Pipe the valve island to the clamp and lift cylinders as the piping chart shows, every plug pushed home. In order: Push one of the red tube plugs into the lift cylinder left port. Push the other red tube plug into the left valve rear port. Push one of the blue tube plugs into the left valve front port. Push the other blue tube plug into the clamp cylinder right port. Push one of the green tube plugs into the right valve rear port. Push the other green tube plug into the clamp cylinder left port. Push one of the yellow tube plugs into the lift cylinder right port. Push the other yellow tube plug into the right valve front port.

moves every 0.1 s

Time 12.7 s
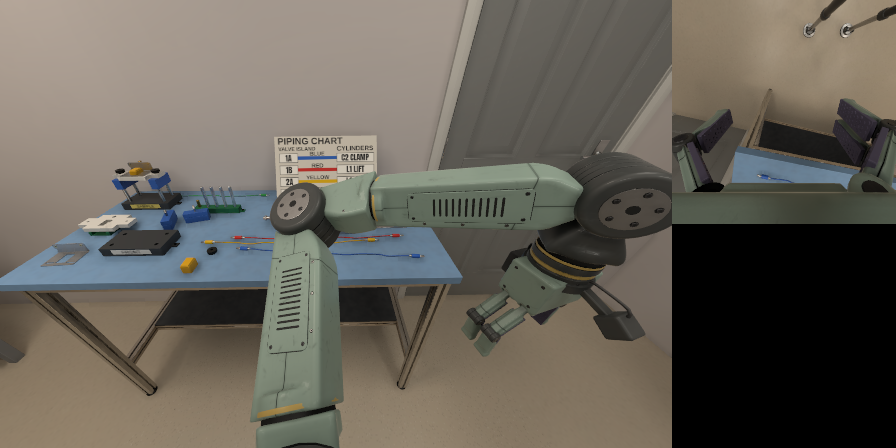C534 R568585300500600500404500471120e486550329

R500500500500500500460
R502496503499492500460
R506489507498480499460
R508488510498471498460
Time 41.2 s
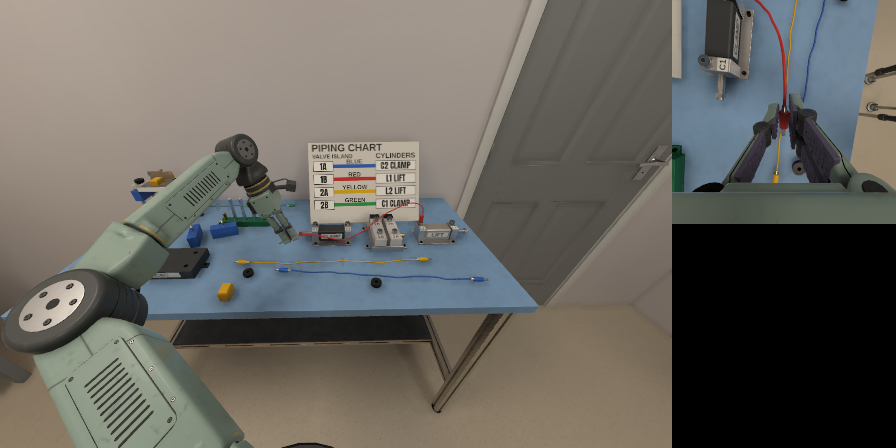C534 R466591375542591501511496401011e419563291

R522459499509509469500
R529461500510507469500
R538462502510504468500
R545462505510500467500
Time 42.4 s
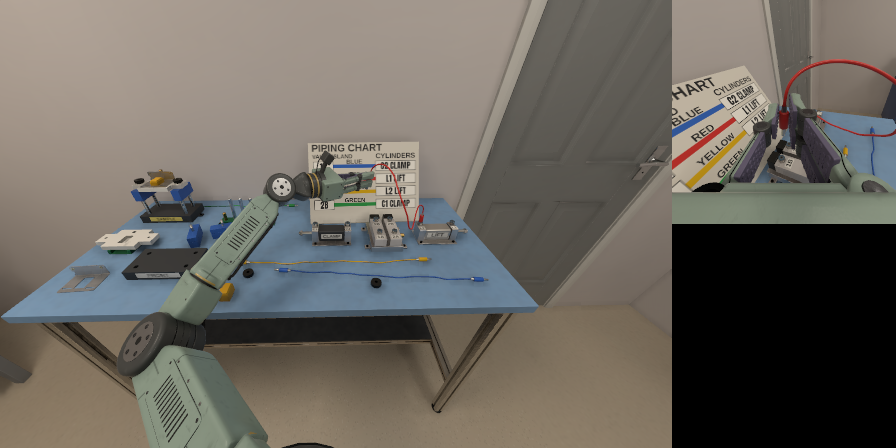C534 R520562400587505550549511414011e424597299

R524535527496481493500
R517542518495484496500
R511540511496488498500
R508533506496492500500
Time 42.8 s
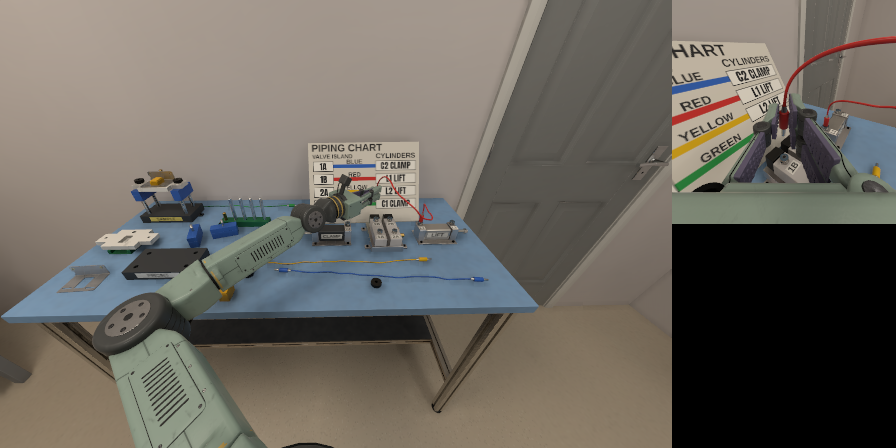C534 R527578408575504567566503425011e422586299

R508534506495494501500e512415506
R511539511495493501500e527424515
R507531512496493501500e526453515
R501514507
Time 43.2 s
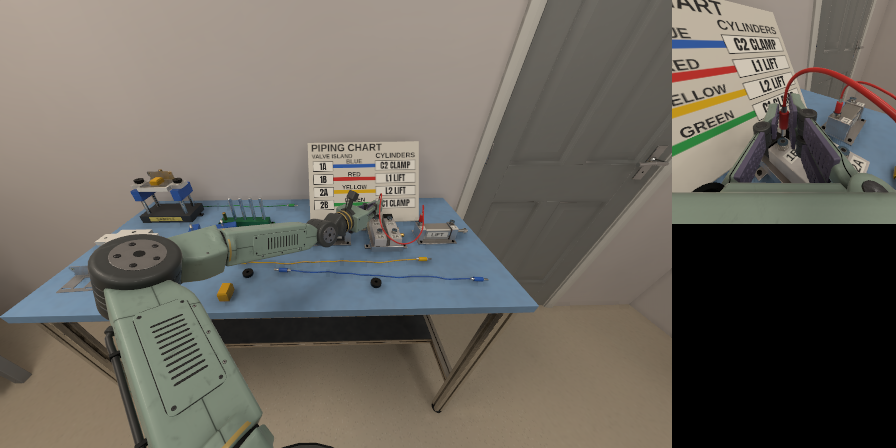C534 R530591411569508572572500431011e429559303

hold
hold
hold
hold
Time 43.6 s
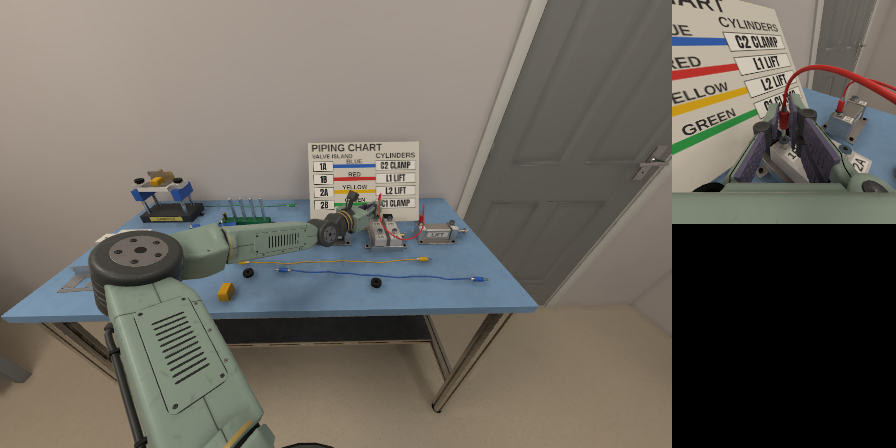C534 R530591411568509572573500431011e430557304

hold
hold
hold
hold
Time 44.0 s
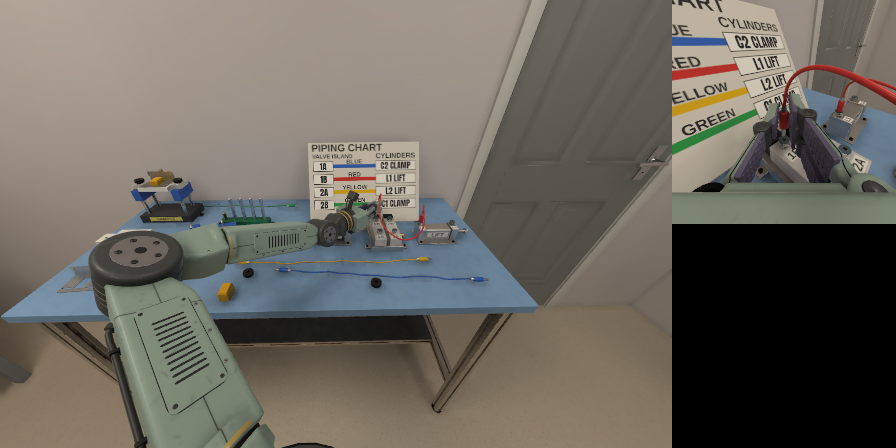C534 R530591411569509572573500431011e430557304

hold
R500501500
R501504500
R501507501
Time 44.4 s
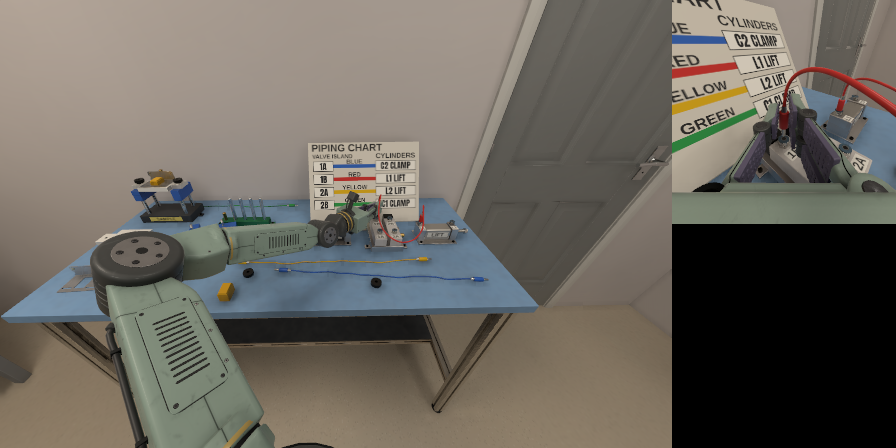C534 R530592411569509572573500431011e430558304

R501507501
R501507500
R501507499
R500507499
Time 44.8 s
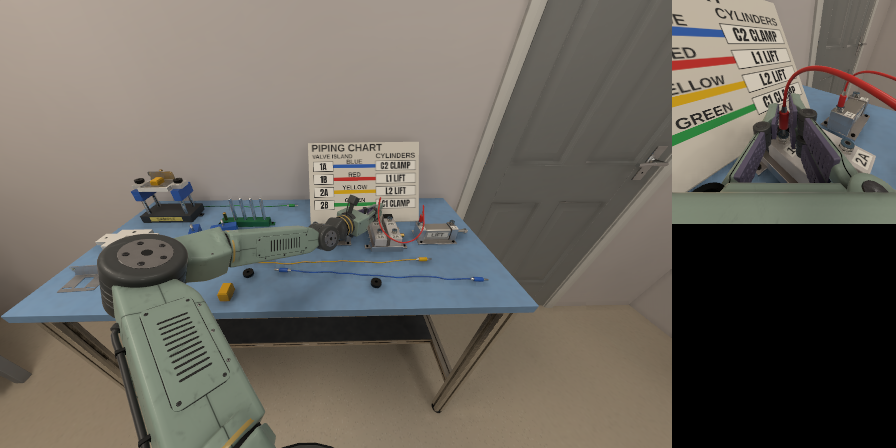C534 R530595411568508572573500431011e430560305

hold
hold
hold
R500507501
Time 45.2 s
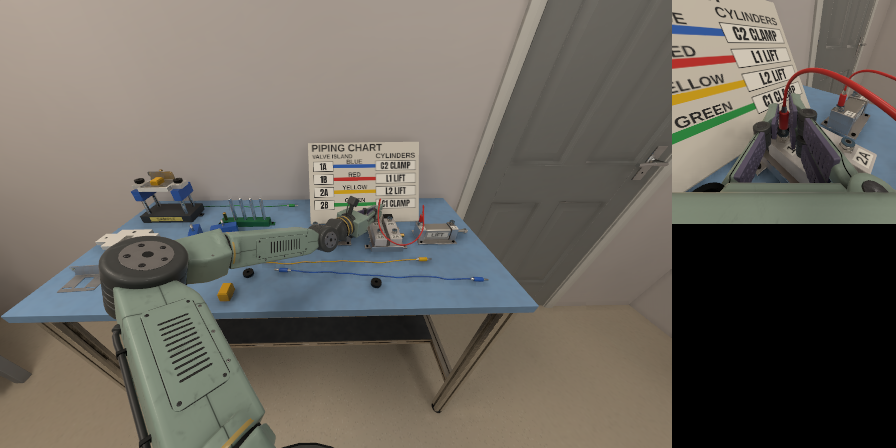C534 R530595411569508572573500431011e430561305

R500511501
R500513500
R500516500
R500515501
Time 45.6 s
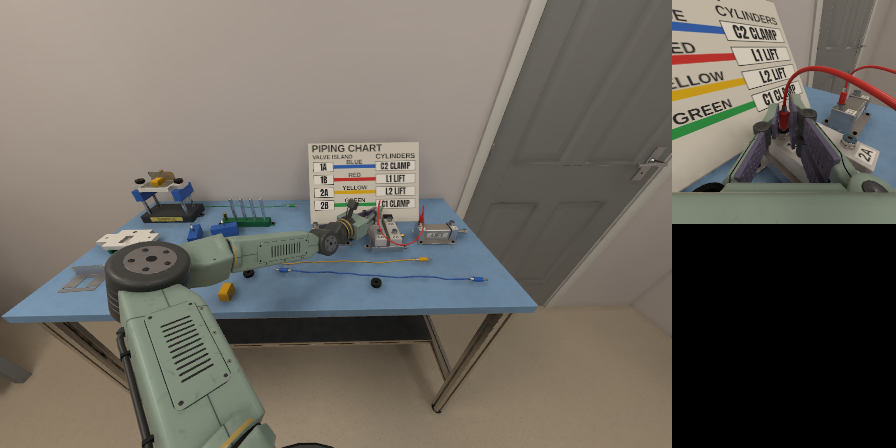C534 R530598412568506573573500431012e430563306

hold
R500507501
R500503501
R500501501
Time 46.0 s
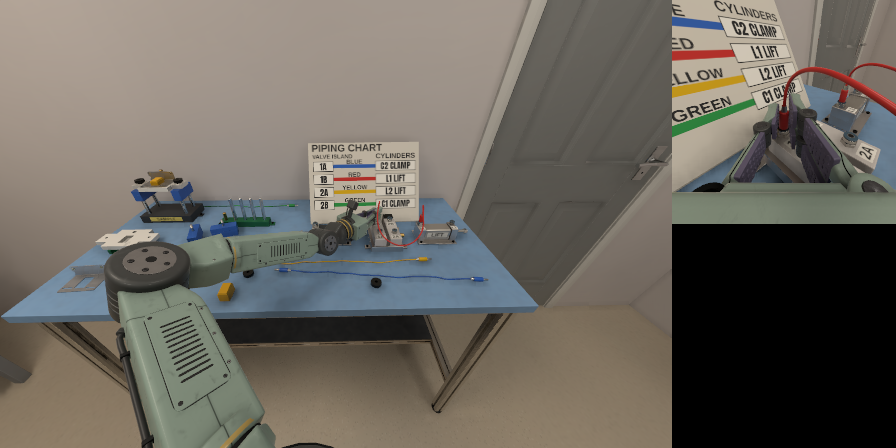C534 R530598411569507572573500431011e430563305

R500500501
hold
hold
R500500500500500501514
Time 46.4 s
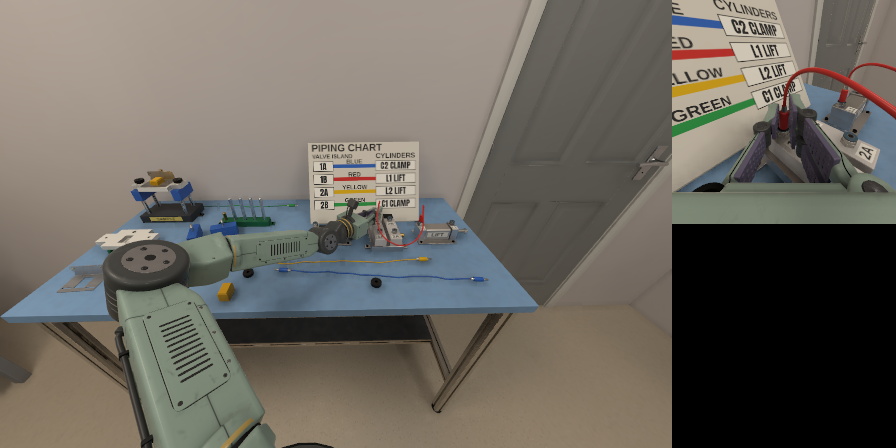C534 R530598411569508572573500431011e430563305

hold
hold
hold
hold
hold
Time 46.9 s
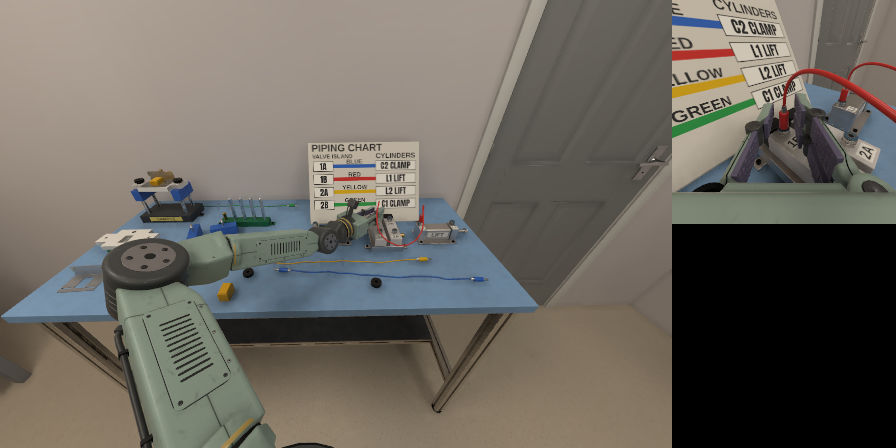C534 R530598411569509572573500431026e430562305

hold
hold
R481499481499502503500
R464500464497503507500
R460501462496504510500
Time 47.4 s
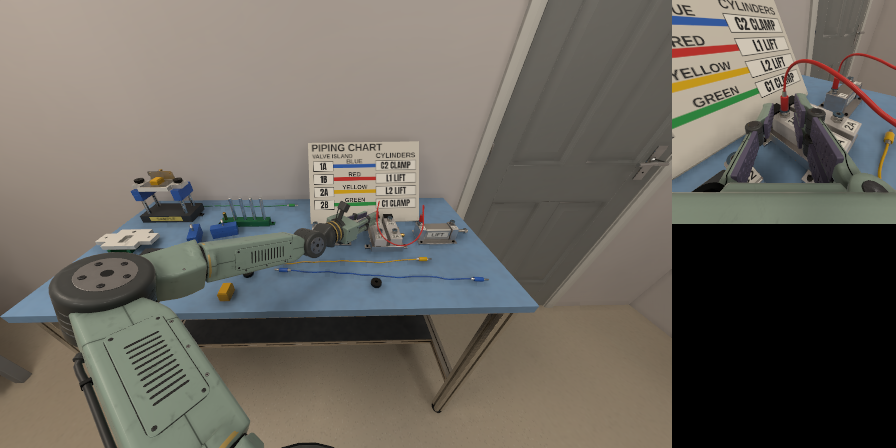C534 R521598402570515570571503429026e423561297

R471505470496506512500
R471510476495507516500e474559469
R468512475494508519500
R463512471492510523500
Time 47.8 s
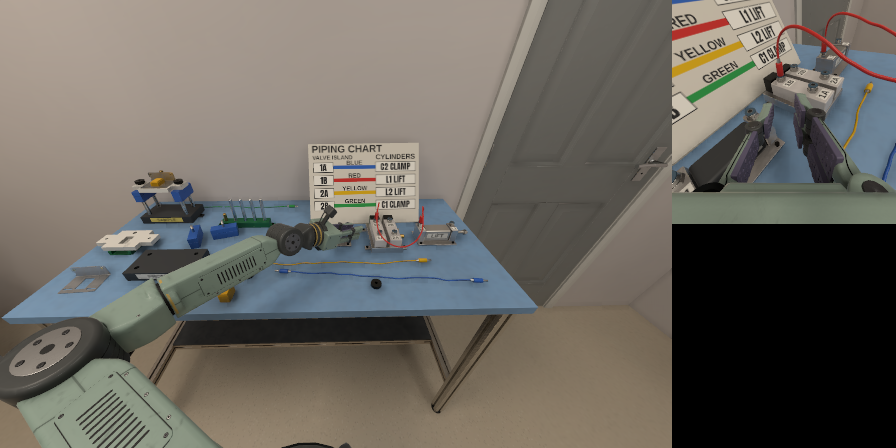C534 R509603391570538561561513422026e412578283

R460513467490512526500
R454508466490513528500
R448504465490514529500
R447497467490513529500
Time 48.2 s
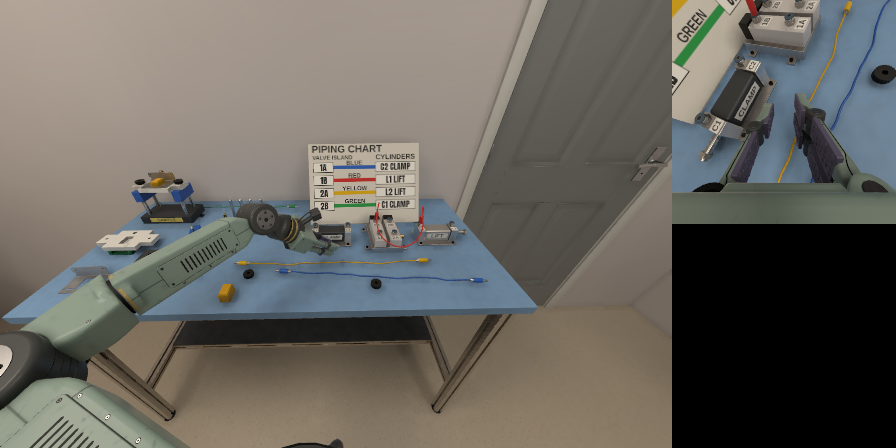C534 R489606377557570542539522410026e409570274

R446492468489513530500
R449487470489513529500
R451486473489513529500
R460490481489512530500e514473511
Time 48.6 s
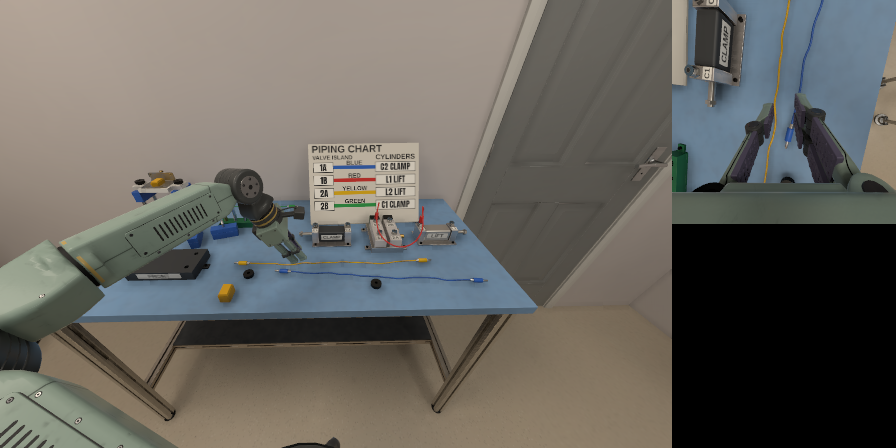C534 R468601365529593522513519403026e411553270

R473498490489512530500e515490526
R486514500489512529500e516502539
R495524506491511526500e518504542
R500519505494507517500e513502528
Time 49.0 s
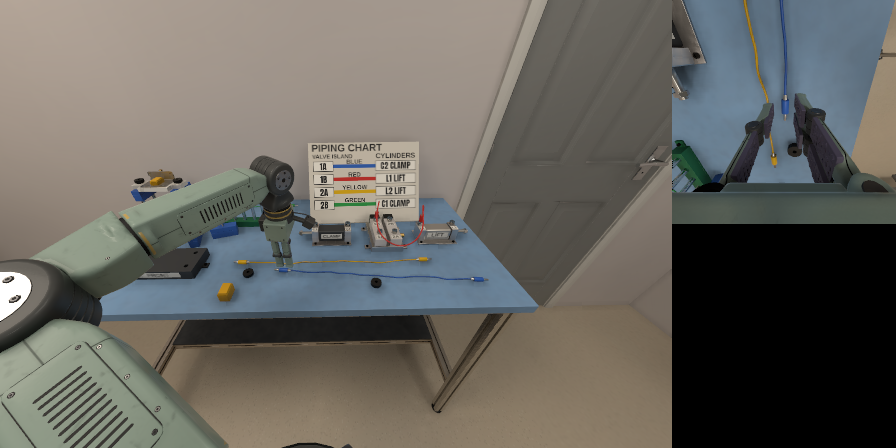C534 R463606364495600507492506400026e417551283

hold
hold
hold
R500508501500498500492
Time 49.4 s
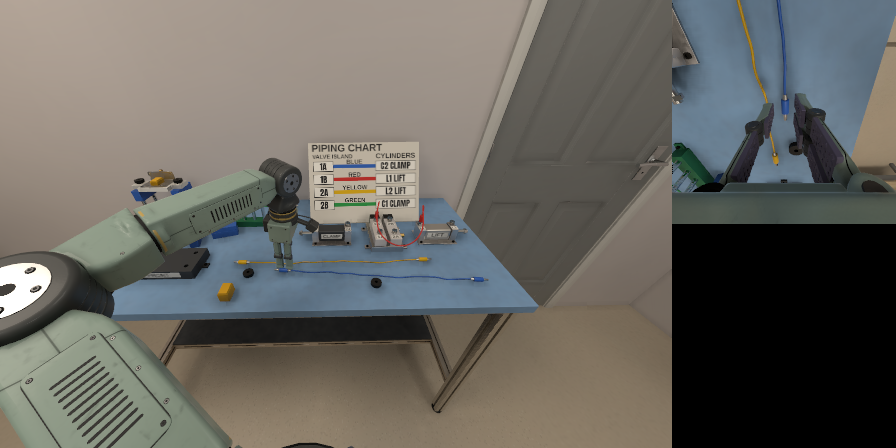C534 R463607365492599506492505400026e419551285

R500515500500496500500
R500518500
R500517500
R500514500501499500500
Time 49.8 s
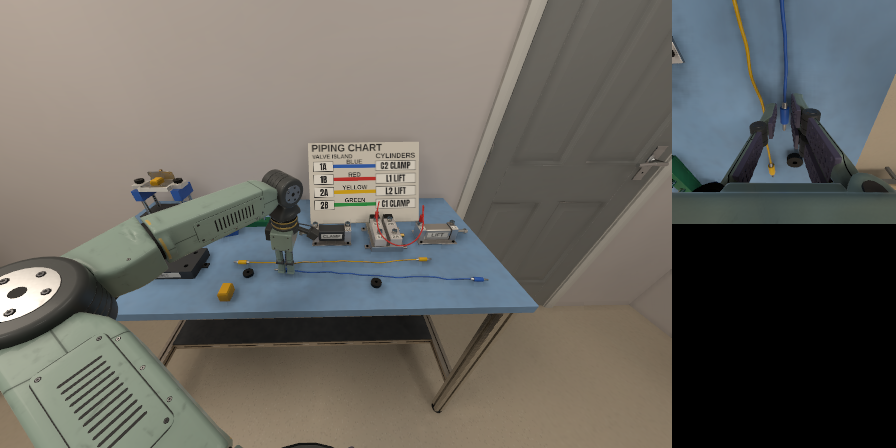C534 R463614365492599505495505400018e418554286

R500510500
R500505500500500500500
hold
hold
R500501500500500500482
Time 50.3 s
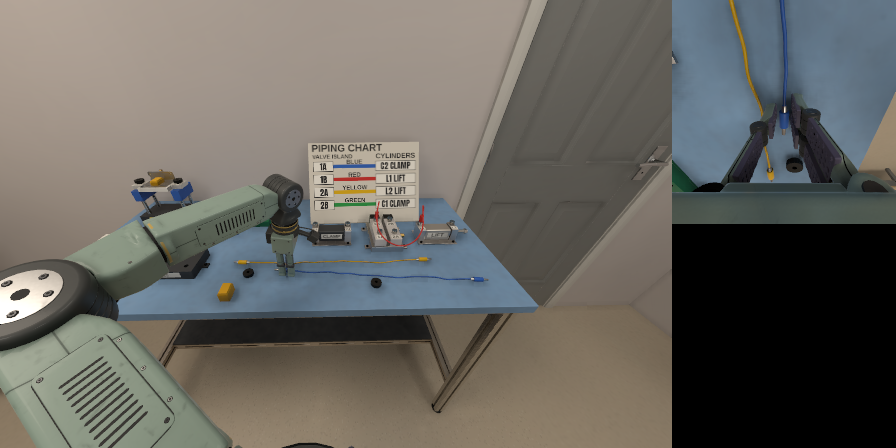C534 R463616365492599506496505400018e418555286

hold
hold
hold
hold
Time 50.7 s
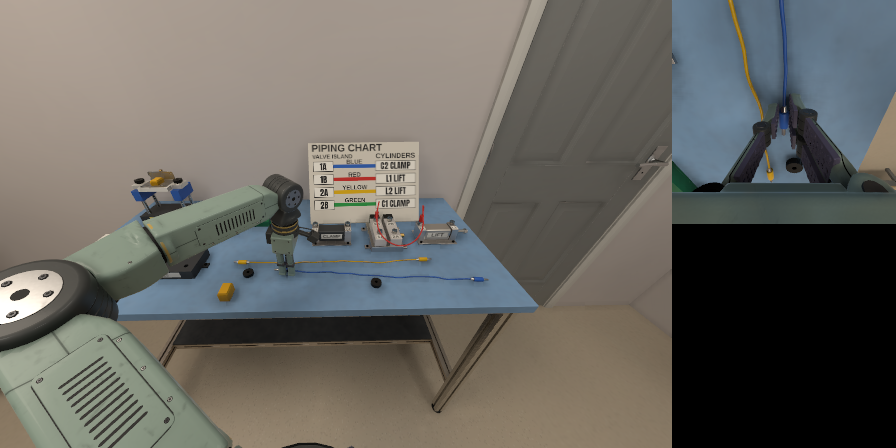C534 R463616365492599506496505400012e418555286

hold
hold
hold
hold
hold
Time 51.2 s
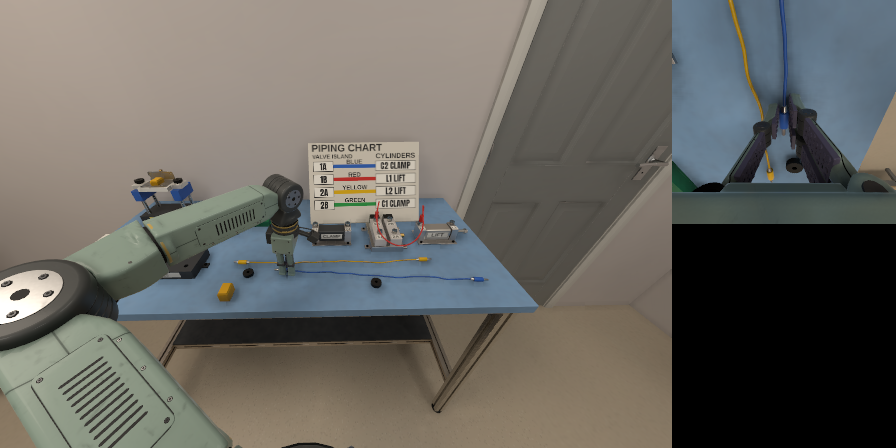C534 R463616365492599506496505400011e418555286

R508479494501504489500
R516457487503507478500
R520449484504507471500
R523453484504506469500
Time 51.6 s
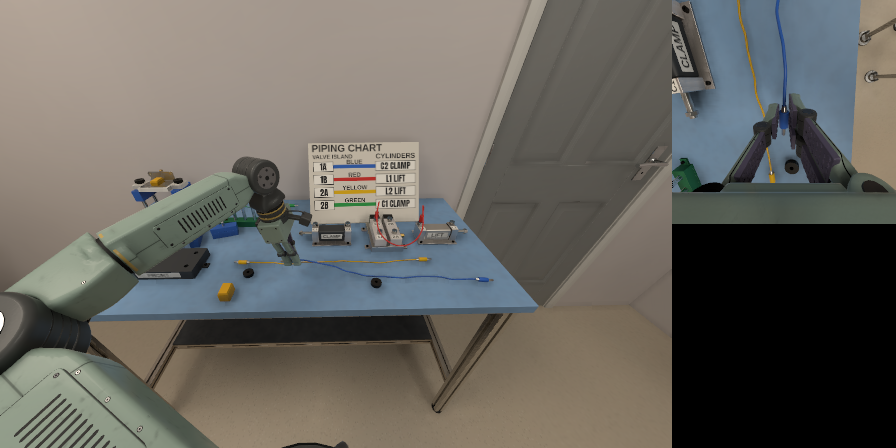C534 R469602361517598509490511401011e413558278

R528459487504504468500
R534461490504502468500
R543463494504500468500
R550466498504498468500
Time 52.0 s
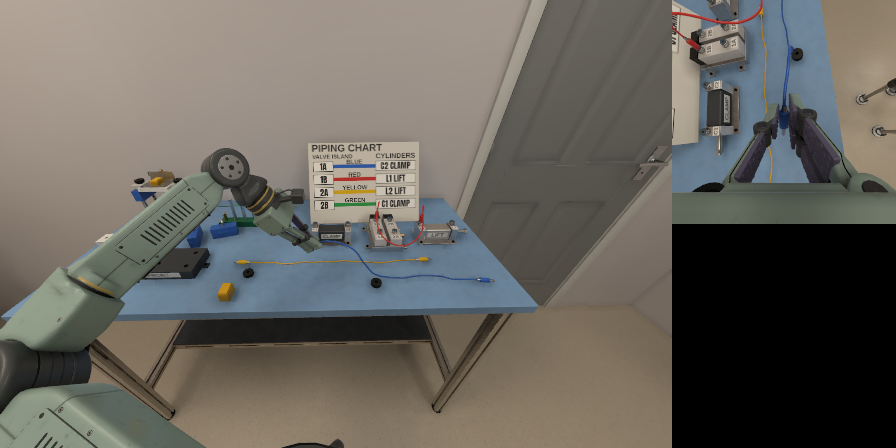C534 R485584356562577515496522403011e409571274

R556469502504495469500
R559471505504492469500
R557474512503488470500
R550477519502485471500
